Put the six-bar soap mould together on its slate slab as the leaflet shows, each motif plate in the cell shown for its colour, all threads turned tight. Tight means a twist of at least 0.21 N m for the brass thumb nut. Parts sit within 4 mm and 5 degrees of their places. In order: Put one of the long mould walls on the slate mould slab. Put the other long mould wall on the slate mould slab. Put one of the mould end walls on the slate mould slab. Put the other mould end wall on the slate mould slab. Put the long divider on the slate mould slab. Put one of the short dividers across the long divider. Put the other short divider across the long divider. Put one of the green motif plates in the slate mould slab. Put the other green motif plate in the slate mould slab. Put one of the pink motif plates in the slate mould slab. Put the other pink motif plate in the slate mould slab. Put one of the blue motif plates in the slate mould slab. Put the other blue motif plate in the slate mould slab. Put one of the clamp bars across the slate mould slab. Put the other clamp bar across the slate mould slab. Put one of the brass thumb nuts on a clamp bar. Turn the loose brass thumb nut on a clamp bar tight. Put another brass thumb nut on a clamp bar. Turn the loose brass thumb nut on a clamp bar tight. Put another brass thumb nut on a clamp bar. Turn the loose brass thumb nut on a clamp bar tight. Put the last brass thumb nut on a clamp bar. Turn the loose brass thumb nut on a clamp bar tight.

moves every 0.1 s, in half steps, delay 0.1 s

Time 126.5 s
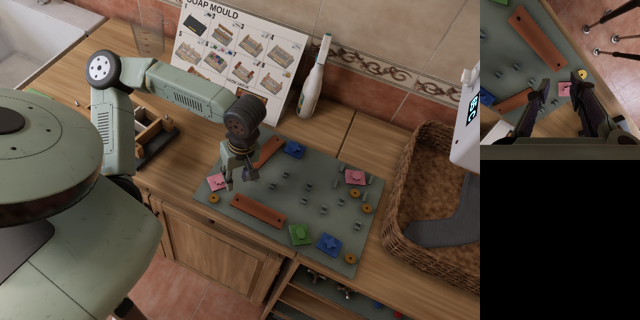C555 R514701370499600501407499464036e438654414

R610522432500518498500e640506487
R608524434500518498500
R604526437500516496500e623520472
R596528441500514496500e617540472
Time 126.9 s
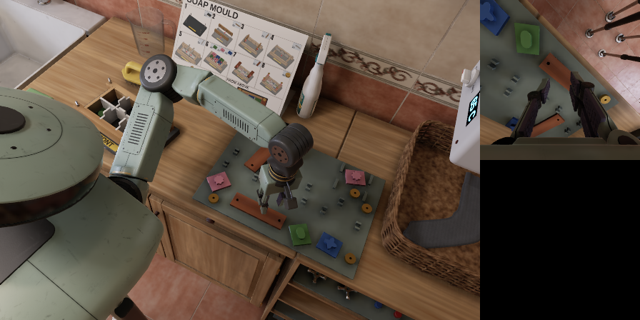C555 R537705356498600500403499476036e468656412

R582528449500514498500e597534469
R557526466
R531526481500504498500
R514522494
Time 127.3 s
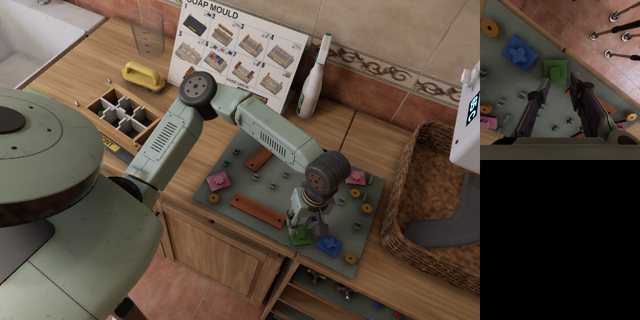C555 R554711345499600500401499485036e489662405

R506514498
R502508500
hold
R500502502
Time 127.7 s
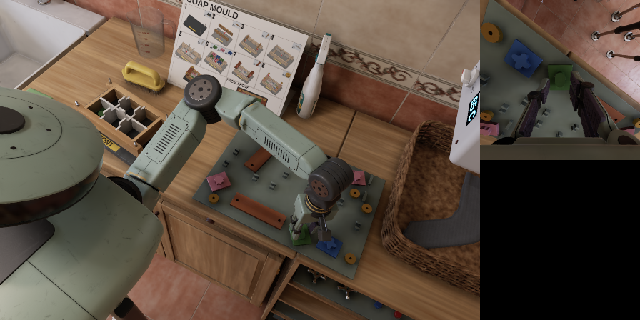C555 R556714344499600500401499485036e491663405

hold
hold
hold
R500514500
R498526502
